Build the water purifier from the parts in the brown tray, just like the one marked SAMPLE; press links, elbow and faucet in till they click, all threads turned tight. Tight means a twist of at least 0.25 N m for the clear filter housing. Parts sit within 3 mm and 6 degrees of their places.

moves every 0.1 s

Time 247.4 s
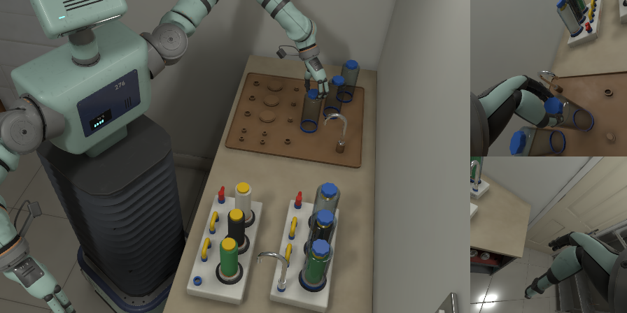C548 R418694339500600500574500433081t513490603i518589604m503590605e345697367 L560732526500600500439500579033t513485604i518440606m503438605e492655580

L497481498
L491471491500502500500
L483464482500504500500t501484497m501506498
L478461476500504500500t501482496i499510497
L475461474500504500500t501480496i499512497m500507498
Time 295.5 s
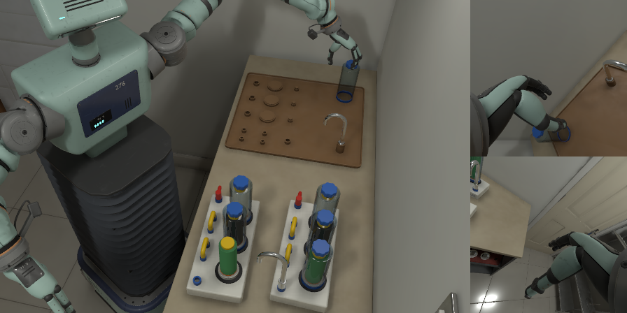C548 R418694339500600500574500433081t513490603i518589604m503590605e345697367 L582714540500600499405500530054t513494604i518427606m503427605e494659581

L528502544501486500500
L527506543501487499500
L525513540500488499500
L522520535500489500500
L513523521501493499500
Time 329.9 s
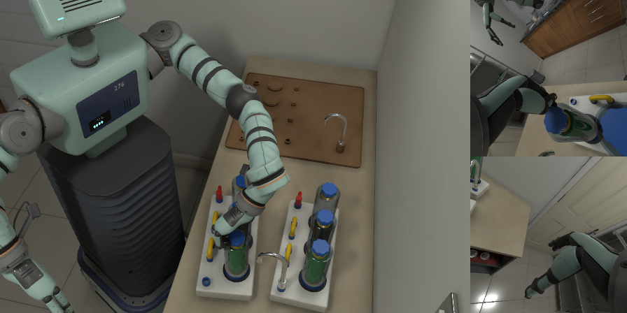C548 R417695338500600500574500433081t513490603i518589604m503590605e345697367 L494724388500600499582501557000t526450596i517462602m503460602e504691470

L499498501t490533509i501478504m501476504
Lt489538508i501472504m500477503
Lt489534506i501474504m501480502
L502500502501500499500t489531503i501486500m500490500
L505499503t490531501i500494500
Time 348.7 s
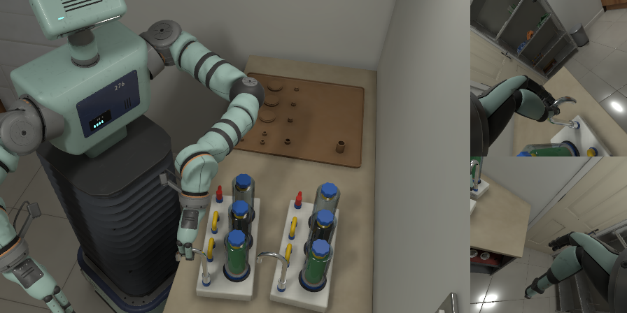C548 R417694338500600500574500433081t513490603i518589604m503590605e345697367 L473723382501600499512500599007t514471604i517451605m503452605e506687472

Lt500501500i501499500m499499500
Lt500501500i501498500m499498500
Lt500501500i501498500m499497500
Lt500503500i501496500m500496500
Li501497500
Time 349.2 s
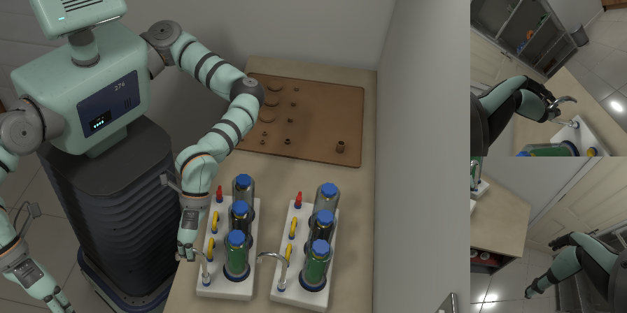C548 R418694338500600500574500433081t513490603i518589604m503590605e345697367 L473724382501600500512500599013t514474605i518448605m502448605e506687472

Li500498500
Lt499500500m501499500
Lt499496500i499503500m501503500
Lt499494500i499506500m501505500
Lt500494500m500505500
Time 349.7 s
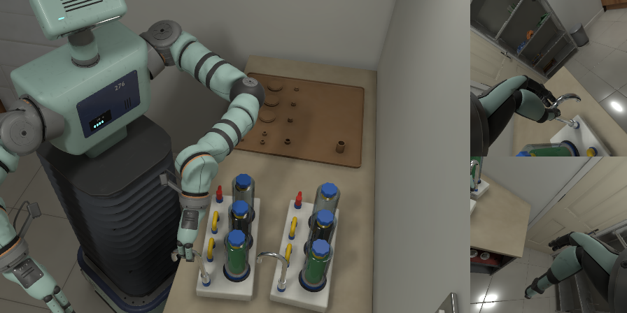C548 R417694338500600500574500433081t513490603i518589604m503590605e345697367 L473724382501600500512500599011t513473605i518449606m503449605e506687472

Lt500494500i500506500m500505500
Lt500498499i500502499m500501499
Lt501492498i499505498m500502499
Lt501486495i499508496m500503498
Lt502483494i499511496m500504498
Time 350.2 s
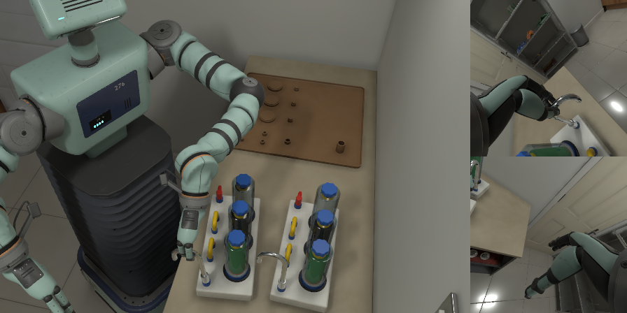C548 R417694338500600500574500433081t513490603i518589604m503590605e345697367 L473724382501600500512500599007t513471605i518451606m503451605e506687472

Lm501505498
L500497501i499512496
hold
L500496502m500505498
L500496502
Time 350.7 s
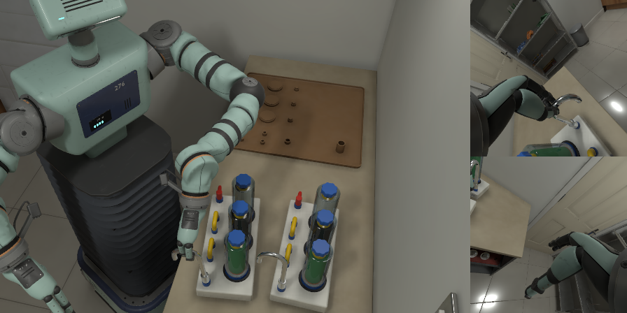C548 R417694338500600500574500433081t513490603i518589604m503590605e345697367 L473723381501600500512500599006t512470605i517451606m504452605e506687472

hold
hold
L500499502
L500501502t501488496i500509497m500503499
Lt500496499i500503499m500501500
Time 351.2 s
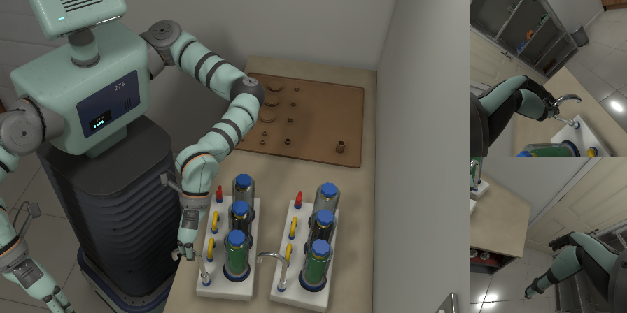C548 R417694338500600500574500433081t513490603i518589604m503590605e345697367 L473723382501600500512500599006t512470605i517451606m503452605e506687472

Lt500501500i500499500m500499500
Lt500501500m500499500
Lt500501500i500498500m500498500
Lt500502500i500498500m500497500
Lt500505500i500494500m500494500
Lt501507500i500493500m500493500
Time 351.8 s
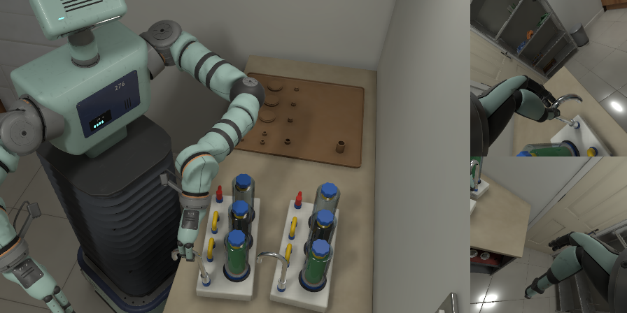C548 R417694338500600500574500433081t513490603i518589604m503590605e345697367 L473724382501600500512500599012t512473605i517448606m503448605e506687472

hold
Lt500503500
hold
hold
Li500501499
hold
hold
Lt500499499
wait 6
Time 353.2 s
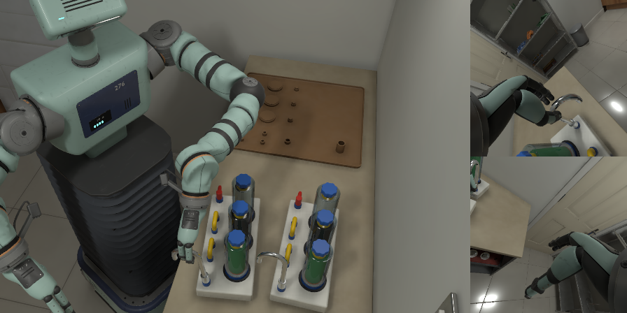C548 R417694338500600500574500433081t513490603i518589604m503590605e345697367 L473724382501600500512500599023t513479604i517443605m503442606e506687472

L496498502
L493498502
L492498501
L492498501
L495499502
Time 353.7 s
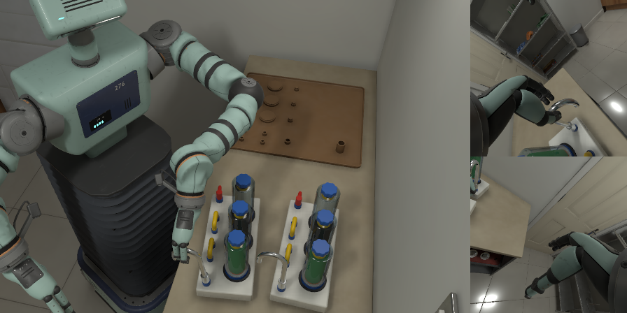C548 R417694338500600500574500433081t513490603i518589604m503590605e345697367 L470723381501600500512500599023t513479604i517443605m503442606e505687471

L498499502
hold
Lt500498500i500502500m500503499
Lt500496500i500504500m500506499
Lm500505500
Lt500497500i500504500m500504500
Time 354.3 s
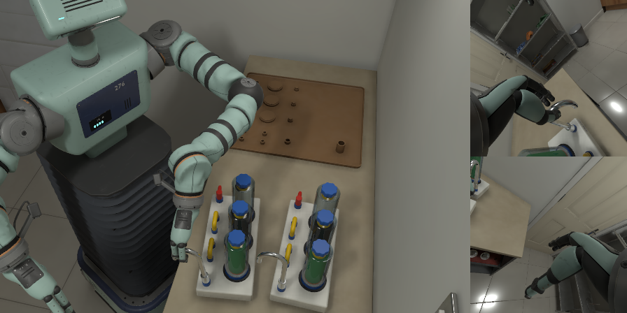C548 R417694338500600500574500433081t513490603i518589604m503590605e345697367 L469723382501600500512500599016t513476604i517446605m503447605e505687471

Lt500497500i500504500m500504500
Lt500497500i500504500m500505500
Lt500497500i500504500m500504500
Lt500498500i501504500m500501500
Lt500501500i501505500m500499500
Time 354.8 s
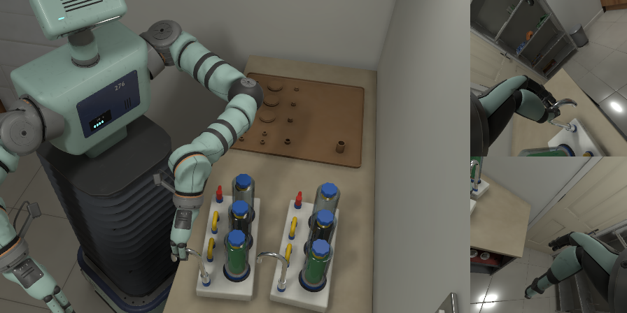C548 R417694338500600500574500433081t513490603i518589604m503590605e345697367 L469723382501600500512500599009t513473604i518451605m503451605e505687471

Lt500498500i500501500m500501500
Lt501492498i499503498m500503499
Lt501486496i499505497m500505498
L501498502t501486495i499507497
L503497502i500508497m501505498
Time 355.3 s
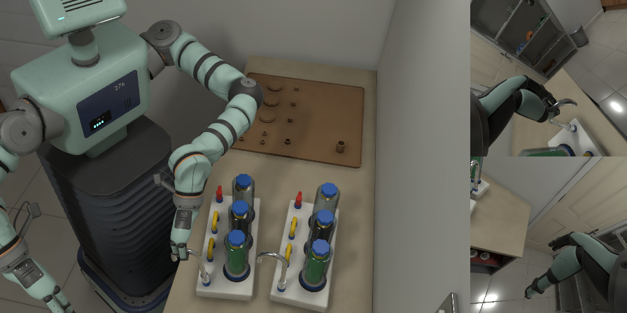C548 R417694338500600500574500433081t513490603i518589604m503590605e345697367 L469723382501600500512500599006t513471604i517452605m503452605e505687471

L506497502
L508496501t501488496
L508496501
hold
hold
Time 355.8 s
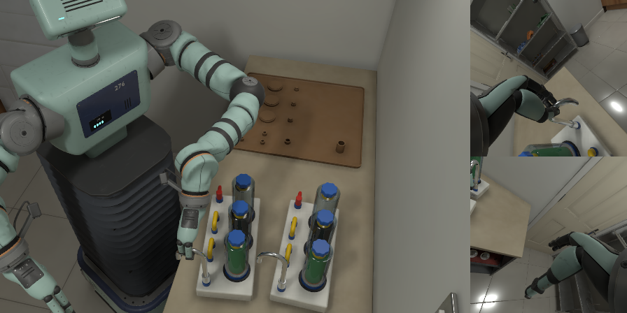C548 R417694338500600500574500433081t513490603i518589604m503590605e345697367 L473723381500600500512500599006t513471604i518452605m504451605e506687472

L500497502
hold
L500498502
hold
L500500502t502480492i499513495m500509496
L500501502t504470484i498520490m500513493
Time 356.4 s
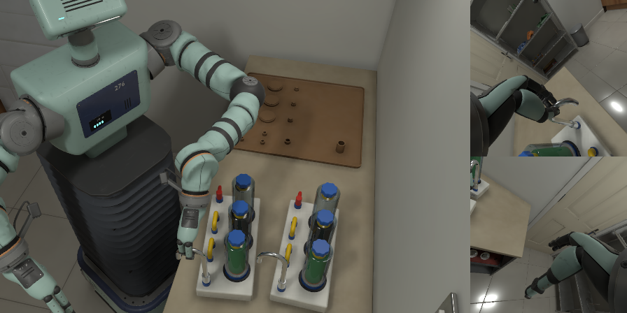C548 R417694338500600500574500433081t513490603i518589604m503590605e345697367 L473723382500600500512500599006t513471604i519453605m504452605e506687472

L500501501t504469484
L500501501
Li498520490
hold
hold
